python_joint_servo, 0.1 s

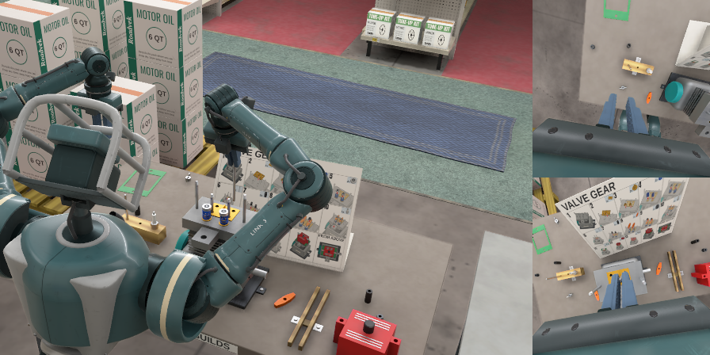R joints 131 31 -97 95 -72 92 -117, 469 -115 371, 35 0 -94, -1 -100 0, 5. L joints 125 46 -100 81 112 -108 37, 479 282 342, 1 0 -100, 1 -100 0, 18. Torso joints 284. Base. Camera -722 -667 1165, 79 31 -54, 39 -92 5
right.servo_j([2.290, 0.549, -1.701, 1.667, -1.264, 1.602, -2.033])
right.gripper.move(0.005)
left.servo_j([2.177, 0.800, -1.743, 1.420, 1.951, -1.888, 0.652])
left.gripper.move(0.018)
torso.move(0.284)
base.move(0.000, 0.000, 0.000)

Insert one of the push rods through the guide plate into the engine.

right.servo_j([2.271, 0.565, -1.717, 1.715, -1.283, 1.570, -2.007])
right.gripper.move(0.000)
left.servo_j([2.177, 0.800, -1.743, 1.421, 1.951, -1.888, 0.652])
